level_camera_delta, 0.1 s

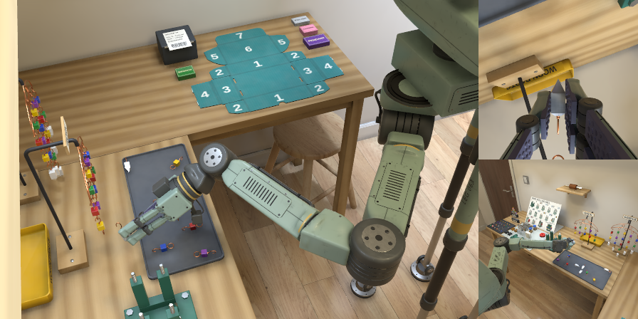R -272 871 664, -81 49 -34, 18 -34 -92, 13. Base. Camera 983, -3 71 71, 100 4 0

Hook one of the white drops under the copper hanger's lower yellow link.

R497496491520494530496 B500500500
